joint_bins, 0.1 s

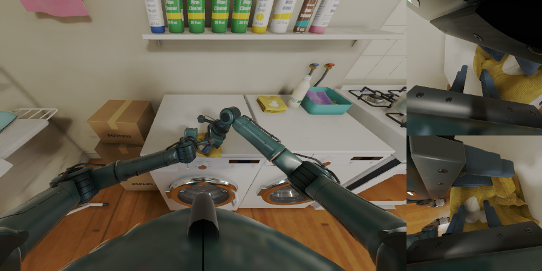R joints 48 14 -50 77 61 -81 -47, 524 -6 873, 5 45 -89, 100 -1 5, 38. L joints 48 23 -76 98 -5 -69 -14, 569 43 897, 86 -7 -51, -51 3 -86, 30. Torso joints 429. Base. Head 0 45. Camera 110 0 1359, 71 0 -71, 0 -100 0

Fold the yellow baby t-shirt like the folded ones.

128 128 128 128 128 128 128 89 129 128 128 127 129 129 128 69 128 128 128 128 128 128
